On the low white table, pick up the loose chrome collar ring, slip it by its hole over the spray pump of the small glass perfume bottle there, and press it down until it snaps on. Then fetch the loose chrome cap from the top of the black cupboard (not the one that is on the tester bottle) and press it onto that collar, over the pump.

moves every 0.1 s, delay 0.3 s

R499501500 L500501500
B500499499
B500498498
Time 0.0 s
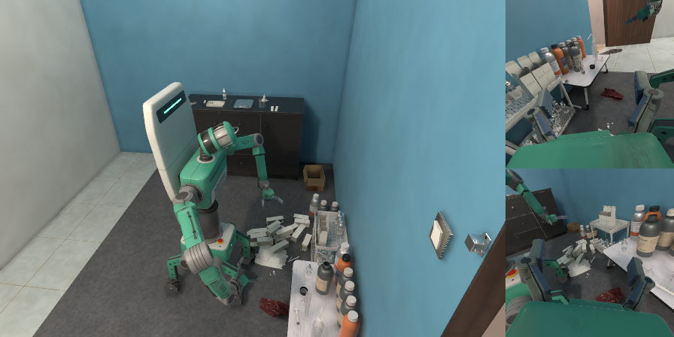C532 R500826525558507581573540444116e448743466 L534840672527507404404496472116e502764762

L499500500
R500501500
B500499499
hold
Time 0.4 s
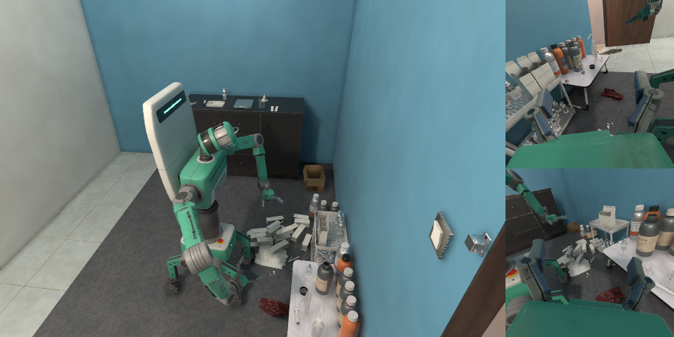C532 R500826524558507581573540444116e448743466 L534840671527507404404496473116e502764761

B500499499
B501498499
B501498498
B500498498
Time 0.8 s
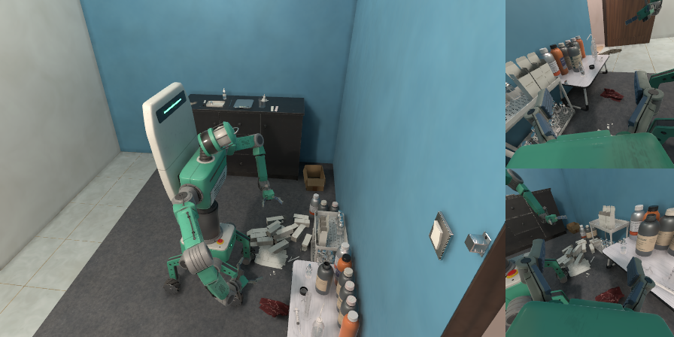C532 R500827523559507581572540444116e447743465 L534840671527507404404496473116e502763761

B500497497
B500497497
B501497497
B500496497
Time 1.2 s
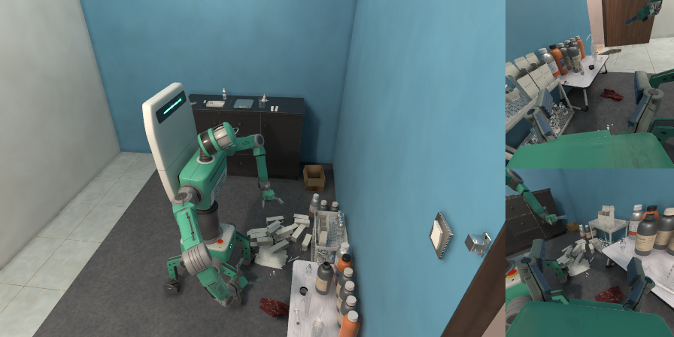C532 R499827522559507580572540444116e447743465 L534840669526507404404496473116e503763760

B500496496
B500496496
B501496496
B501495496
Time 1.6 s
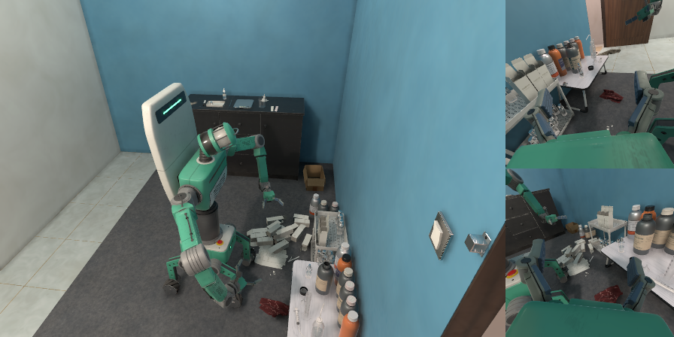C532 R498826520560507580572540443116e445743463 L534840667525507404403496474116e504763758

B501495495
B501495495
B500495495
B500494495
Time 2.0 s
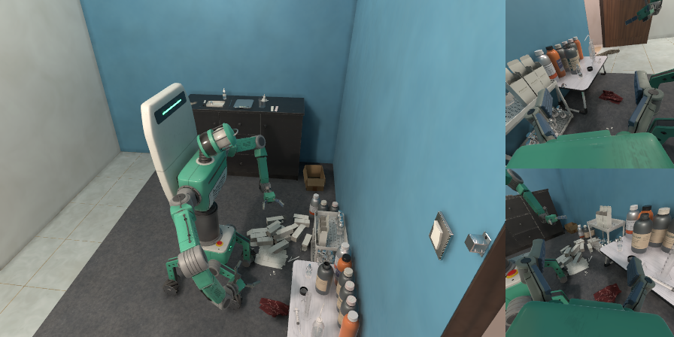C532 R497826517561507579571540442116e443743461 L535840664524507403403496475116e505763755

B501494495
B501494495
B501494495
B500494495
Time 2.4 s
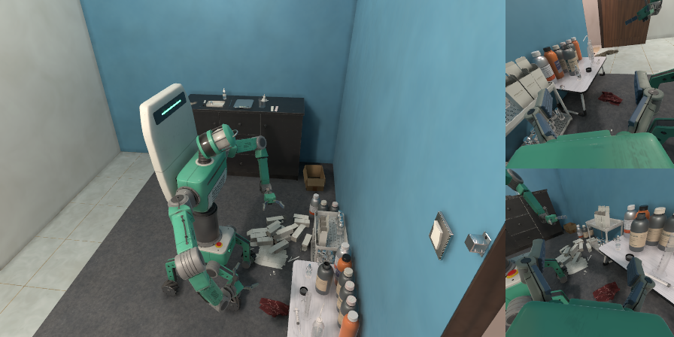C532 R495826514562507578570540441116e440743459 L535840660523507403403496477116e507763752

B501495494
B501495494
B501494495
B500494495
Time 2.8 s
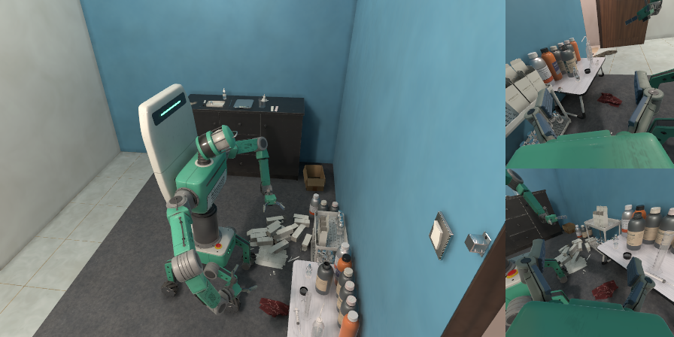C532 R493827511563507577569540440116e438743456 L535840656521507403402496478116e509763748

B500494495
B500495495
B501495495
B501495495
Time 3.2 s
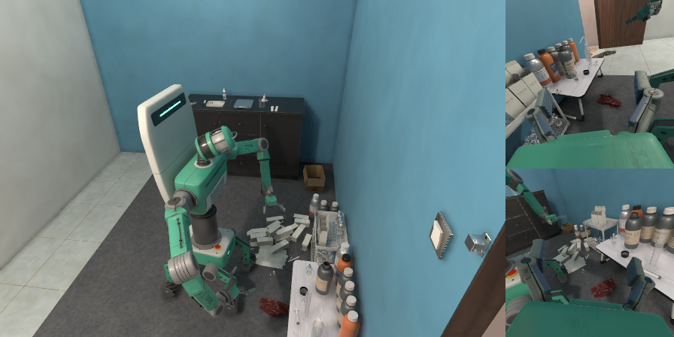C532 R491827507564507576568540439116e435743453 L536840652520507402402496480116e511763744

B501495496
B500495496
B500496496
B500496496
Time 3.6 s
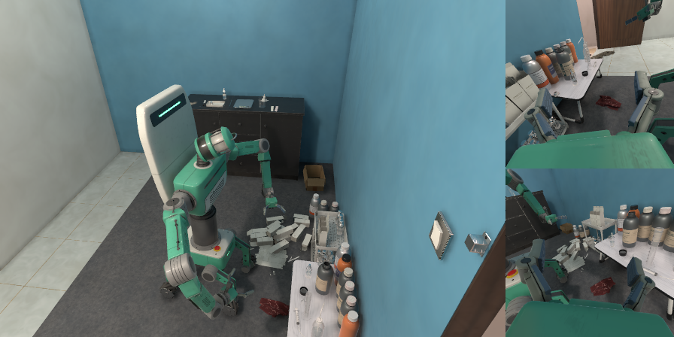C532 R489827504565507575567540438116e432743451 L536840648518507402402496481116e512763741

B501496496
B501496497
B501497497
B500497497
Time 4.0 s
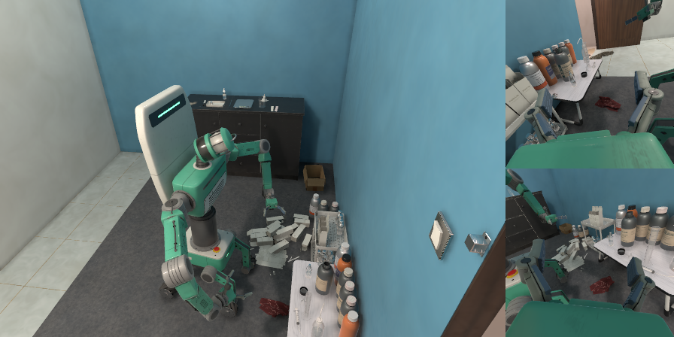C532 R488826502566507575567540437116e430743449 L536840645517507402402496482116e513763738

hold
B500498498
hold
B500498498
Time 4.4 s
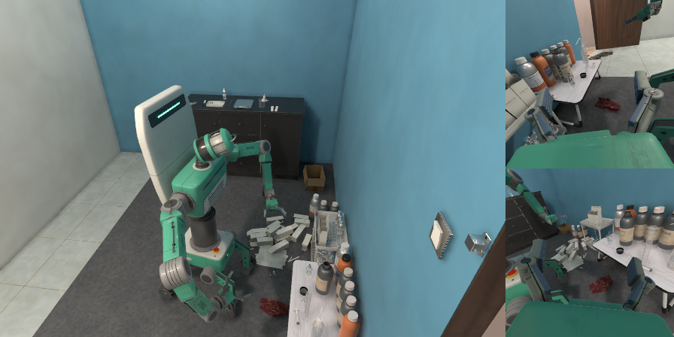C532 R487827500567507574566540437116e428743448 L536840643516507402402496483116e514763736

hold
hold
B500499499
B501493493
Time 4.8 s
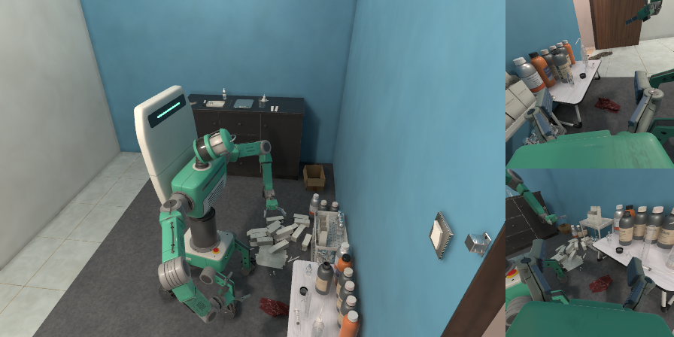C532 R486826499567507574566540436116e427743447 L536840642516507402401496484116e515763735

B503480481
B504464468
B504450456
B504441448
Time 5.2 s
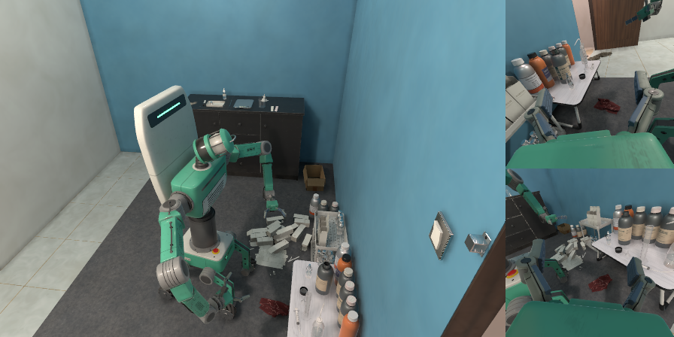C532 R484826497568508573565540435116e426743446 L536841639515507401401496485116e515763733

B504439445
B504443447
B503451453
B503463463
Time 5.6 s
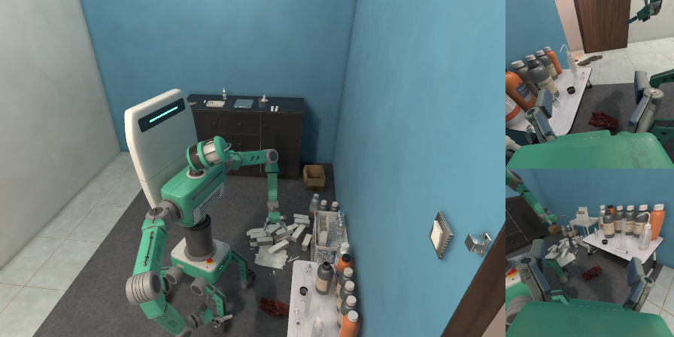C532 R464827469577507563556540427116e403743429 L534840603502507400400496498116e525763704

B502478477
hold
hold
hold
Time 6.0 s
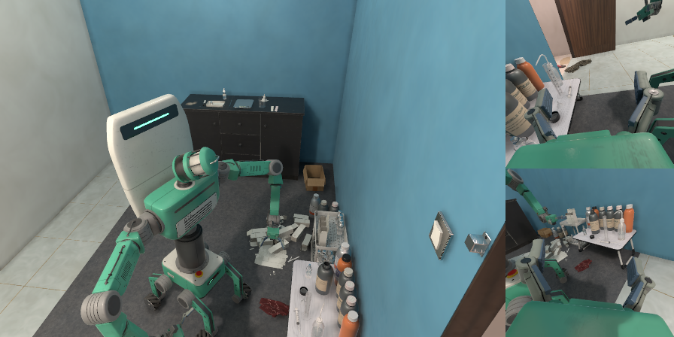C532 R441827446584506553547540421116e373743413 L527840570489508401401496510116e531764669

hold
hold
R499502499 L499500499 B500500500
L499501500501500500500
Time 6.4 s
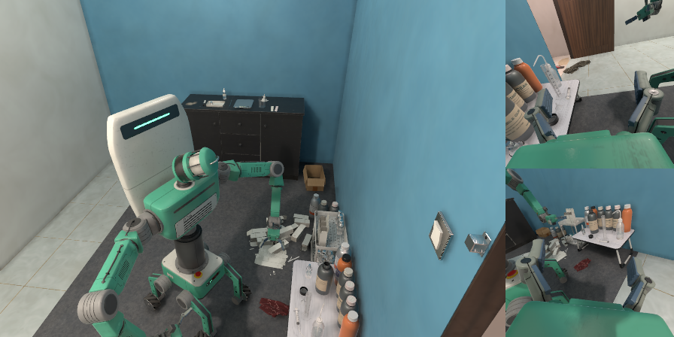C532 R441826447585507553546540421116e370742412 L528841570489507401401496511116e532764665

R500500501 L498505500502501502500
L495509499504502504500e500501500
L492513497507503506500e499502501
L489517497511503508500e499502501
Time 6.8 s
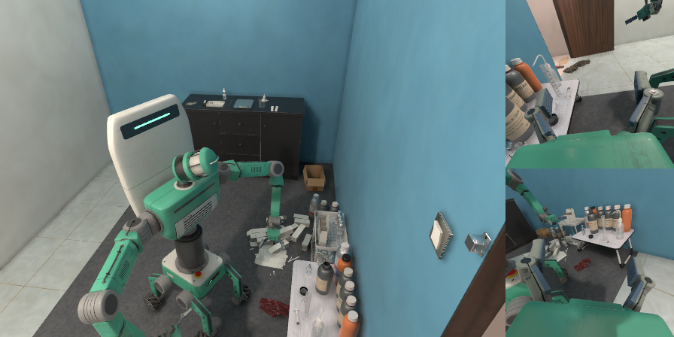C532 R441826446585507553546540421116e370743412 L528841570489508401401495511116e533763665

L489521496514503510500e499503500
L489525496517502511500e499503500
L490528498520501512500e499503500
L492530500522498512500e500503499
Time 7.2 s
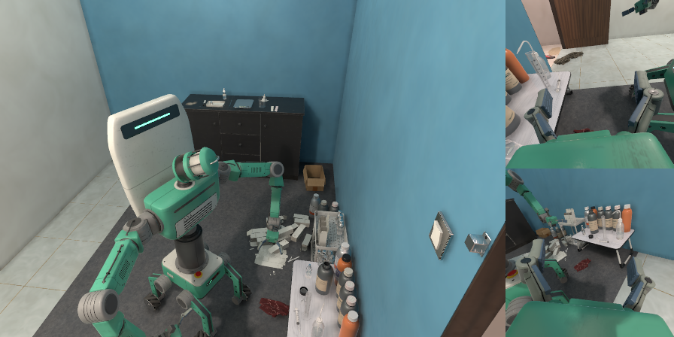C532 R441826446585507553546540421116e370742412 L524846569483518403402484514116e532764665

L496531502524495510500e499504500
L501532503525492509500e499505499
L508531505525488507500e499505499
L516529506525483505500e499505499
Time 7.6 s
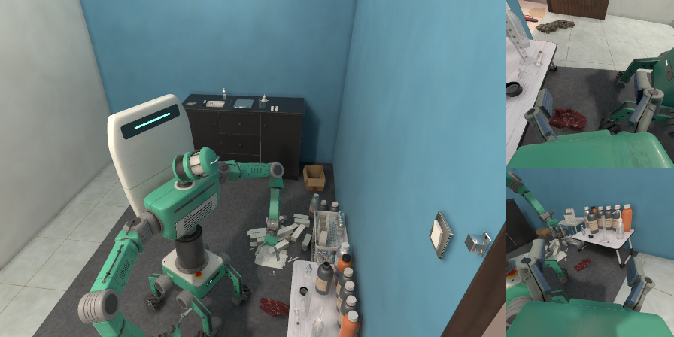C532 R441826446585507553546540421116e370743412 L521858568479541412407464506116e532767665

L523524507523478503500e498506500
L530519508520474500500e498506499
L537514509517471496500e499506498
L546508510514469492500e498508498
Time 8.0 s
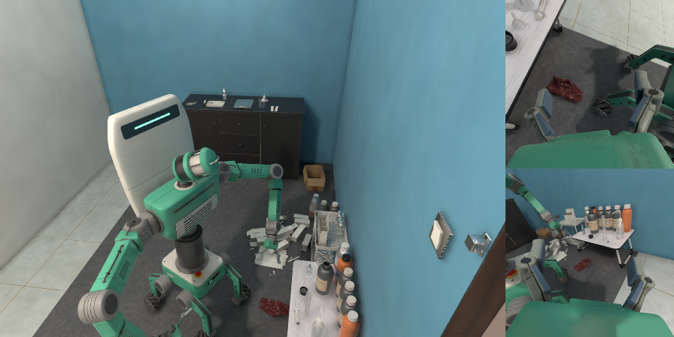C532 R441826446585507553546540421116e370743412 L525870570489568428413459474116e531769665

L552504513511468489500e499508496
L557500516508468485500e499508496
L559495519506470482500
L558491522505472481500
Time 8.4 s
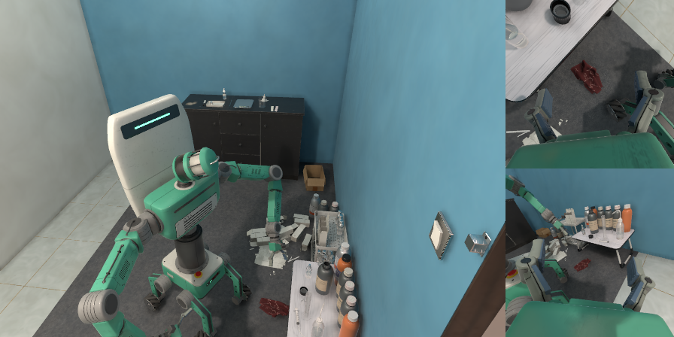C532 R441826446585507553546540421116e370743412 L542874573520582447430474433116e530772664

L554487523503474481500
L547486522501476481500
L539484521500479483500e497510496
L530484520500482485500e497509497
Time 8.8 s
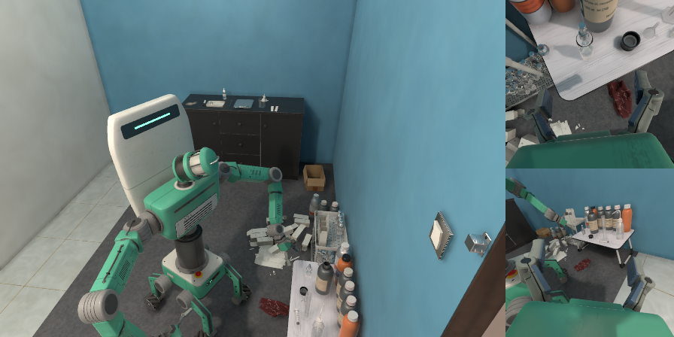C532 R441826446585507553546540421116e370743412 L566871581557576470460494408116e530776663

L523486518500485487500e498507498
L516489513499489490500e499506497
L511492508499493493500
L506496505500496496500
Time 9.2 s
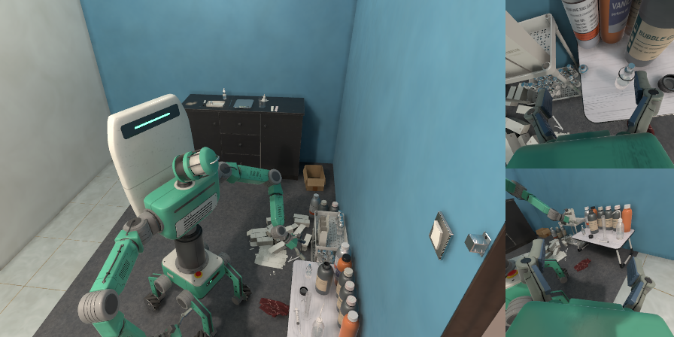C532 R441826446585507553546540421116e370742412 L581865590579560490487500401116e529779661

hold
hold
hold
hold
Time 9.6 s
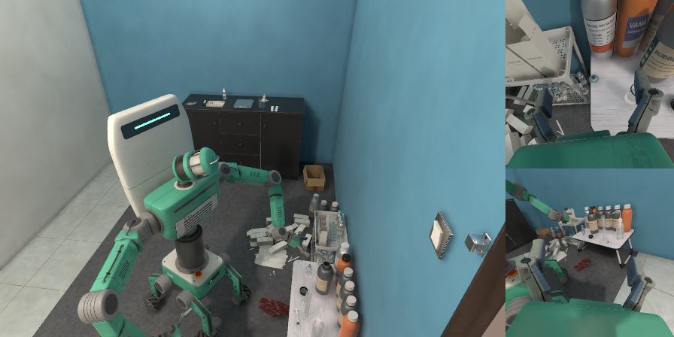C532 R441826446585507553546540421116e370742412 L585861593585553497497500400116e529781660

hold
L499502501
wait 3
L500500500500500500460
L500500500500500500460
L500501500500500500460
L500501500500500500460
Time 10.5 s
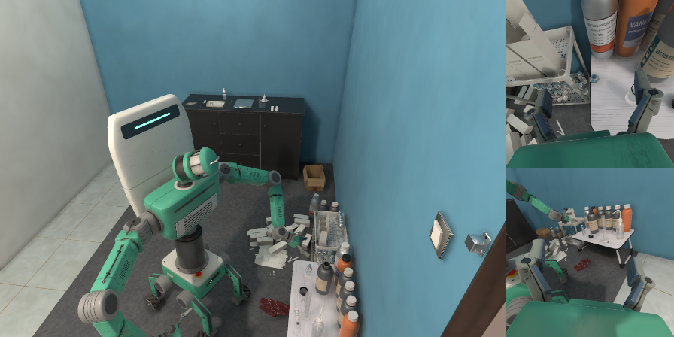C532 R441826446585507553546540421116e370743412 L585862593585553497497500400116e529781660

L499501500500500500460
L499500501500500500460
L500501501500500500470
hold
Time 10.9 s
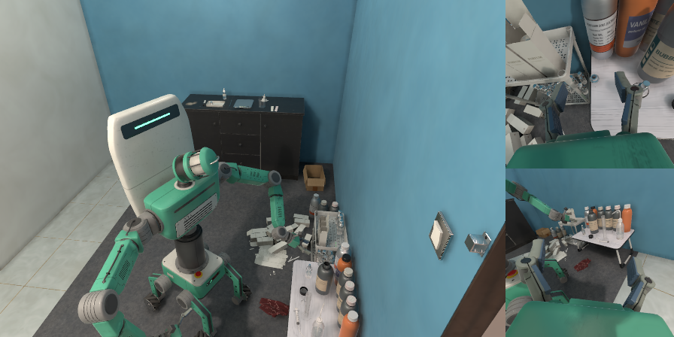C532 R441826446585507553546540421116e370743412 L585862593585553497497500400071e529781660

L500501500
hold
hold
L506508500499499499500
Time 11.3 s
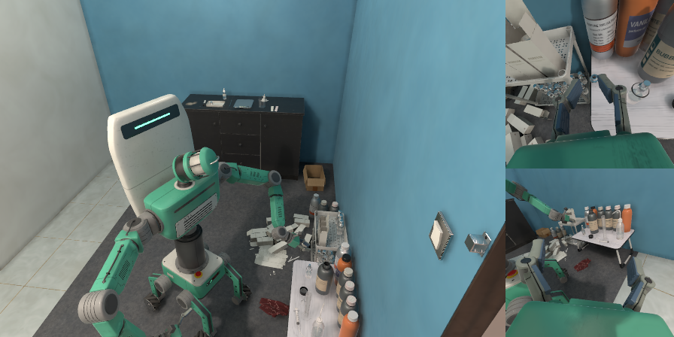C532 R441826446585507553546540421116e370743412 L585862593584553497497501400028e529781660

L514517499
L523527498500498500500
L529532498500497500500
L531534498500496500500
L529532498500497500500
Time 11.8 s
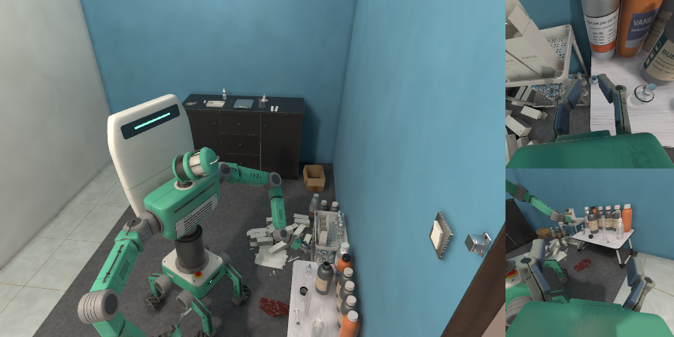C532 R441826446585507553546540421116e370743412 L589866593585553498498500400028e529783658

L523526498500498500500
L516519499499498500500
L507510500
hold
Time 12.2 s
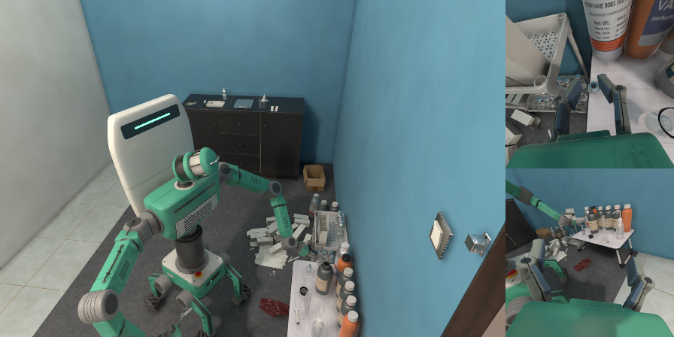C532 R441826446585507553546540421116e370742412 L601879592585553502502500400028e529791646

L500501501
hold
hold
hold
hold
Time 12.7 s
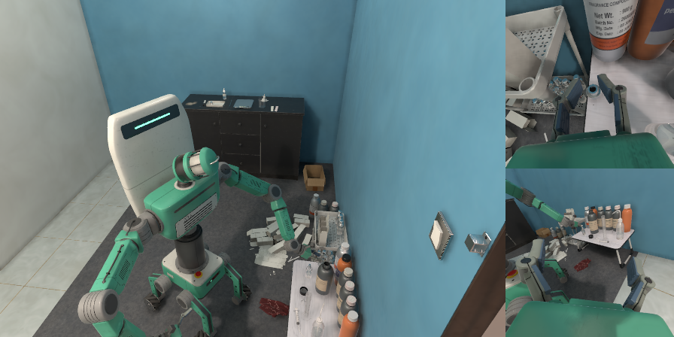C532 R441826446585507553546540421116e370742412 L604883592585553503504499400028e528794641

L500500500
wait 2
L503509501
L505518501
L505522500
L504519500
L503516501
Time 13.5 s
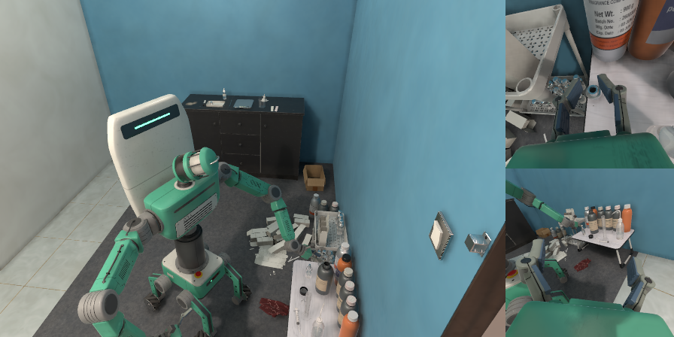C532 R441826446585507553546540421116e370742412 L605885592585553503504499400028e528794640

L501513501
L501511500
L500510500
hold
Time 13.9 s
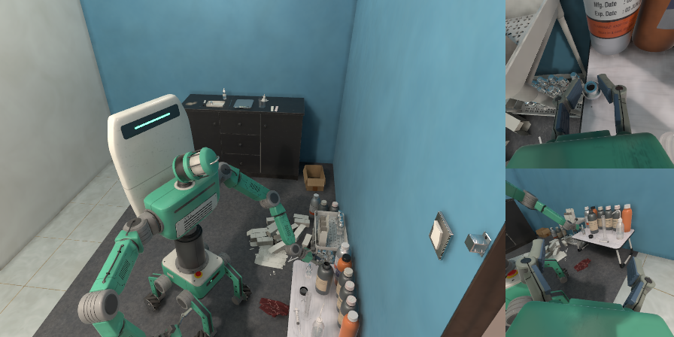C532 R441826446585507553546540421116e370742412 L607892592585553503504499400028e525800633

L499506501500500501490
L499506500500500501490
L499506500500500501490
hold
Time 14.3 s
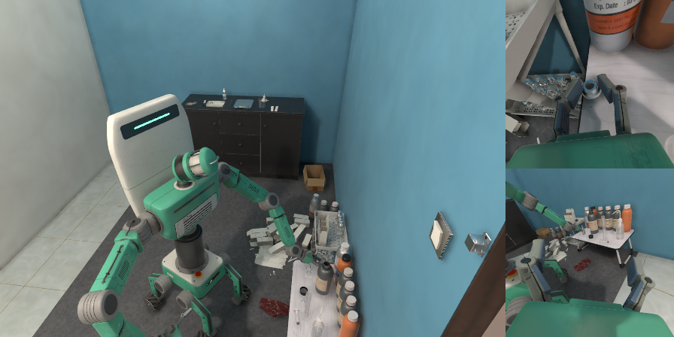C532 R441826446585507553546540421116e370742412 L607894592585552503504500400028e524802630

hold
L499506500500501501490
L499506500500501501490
L499506500500501501490
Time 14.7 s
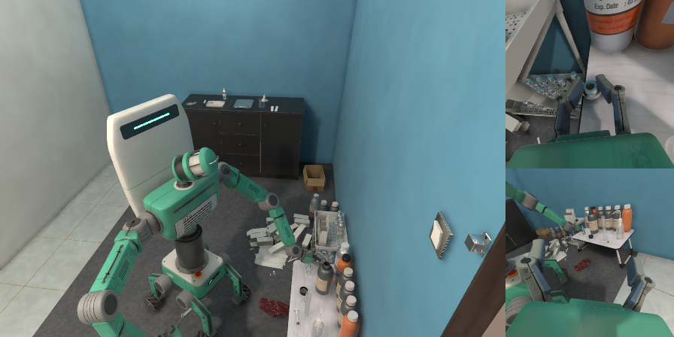C532 R441826446585507553546540421116e370743412 L608894592585552504504500400023e524802630

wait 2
L499496500500500501500
L499484500
L501466501e512478529
L500455501
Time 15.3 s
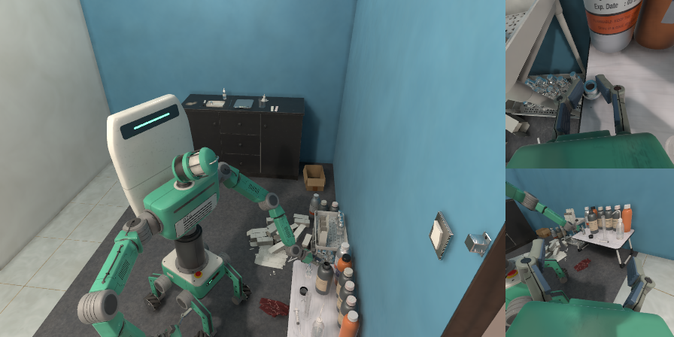C532 R441826446585507553546540421116e370743412 L608894592585552503504500400022e524802630

L500449501
L499446499
L493448495
L484455489
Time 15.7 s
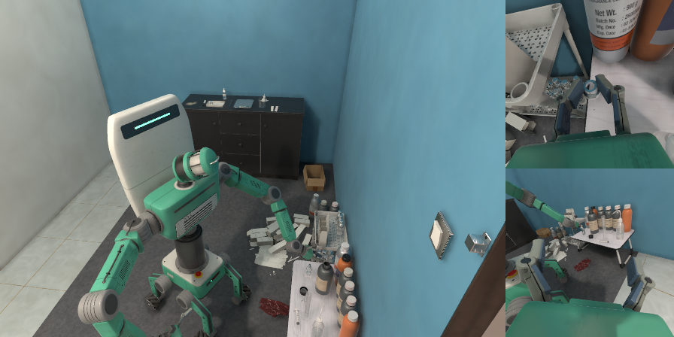C532 R441826446585507553546540421116e370742412 L607883592585553503504500400022e528794640

L471473480
L461492472
L456505468
L456509468e496518481
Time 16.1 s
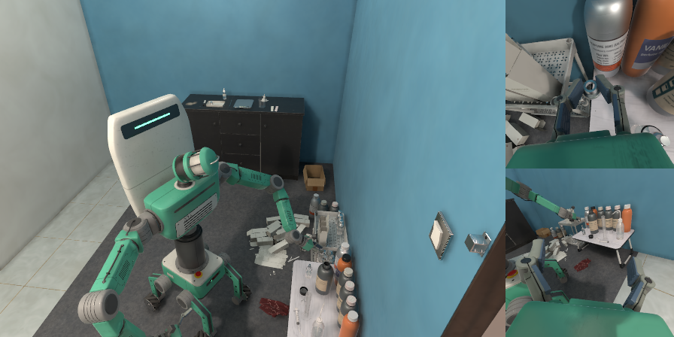C532 R441826446585507553546540421116e370743412 L604862590585553503504500400022e532782651

L458510470
L462510473
L471508479
L480506486
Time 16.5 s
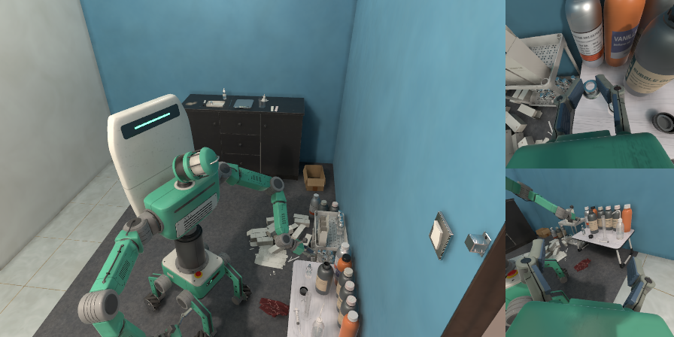C532 R441826446585507553546540421116e370742412 L587861578585553503504500400022e532786646

L490503493
hold
hold
L500501501
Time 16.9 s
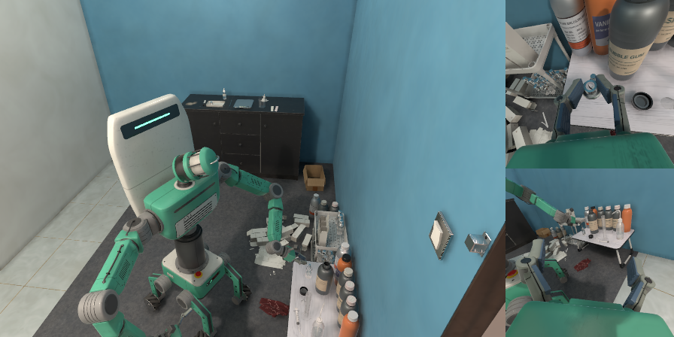C532 R441826446585507553546540421116e370742412 L575864568585553503504500400022e530791639

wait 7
L509501501
L518502501
L523504501
L521505500
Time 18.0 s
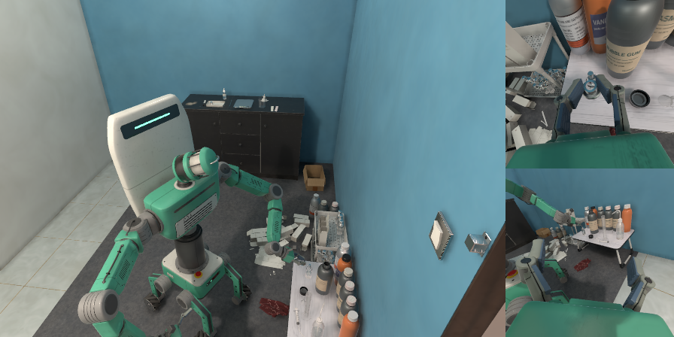C532 R441826446585507553546540421116e370742412 L574864568585553503504500400022e530792638

L515508501
L508510501
L503513501
L501512501
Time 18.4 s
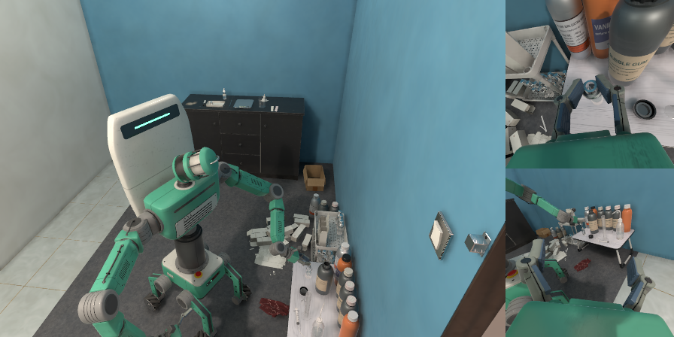C532 R441826446585507553546540421116e370742412 L582865568585553503504500400022e531791637

L500510500
L500507500
L500505500
hold
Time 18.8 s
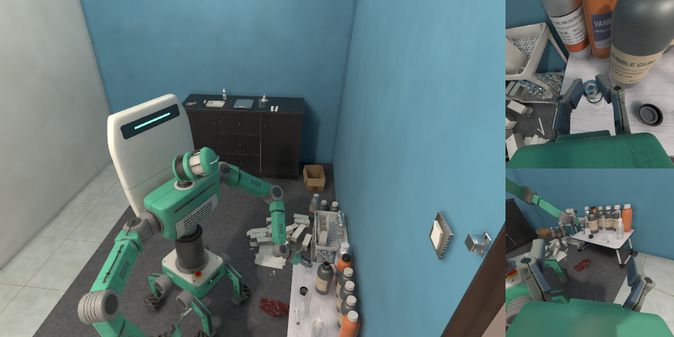C532 R441826446585507553546540421116e370742412 L585869568585553503504500400022e530792635

hold
hold
hold
hold
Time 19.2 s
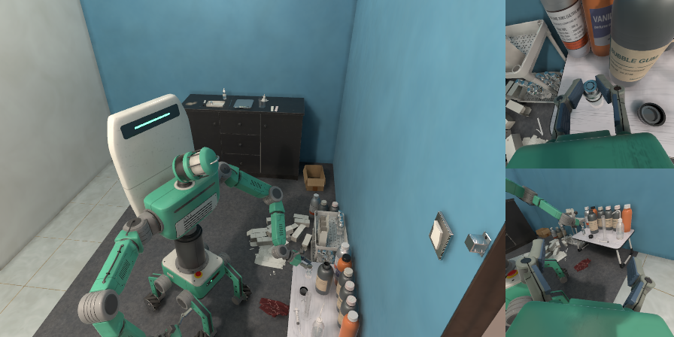C532 R441826446585507553546540421116e370742412 L585871568585553503504500400022e530793634

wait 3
L500502501
L500504501
L499505501
L499505500
hold
hold
L499505501
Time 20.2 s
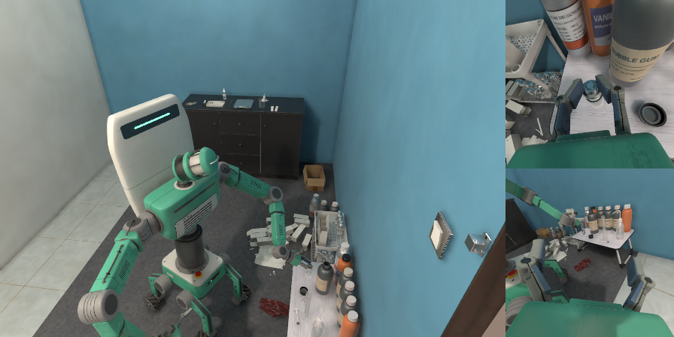C532 R441826446585507553546540421116e370742412 L585872568585553503504500400022e530793634

hold
hold
L499502501
L499499501
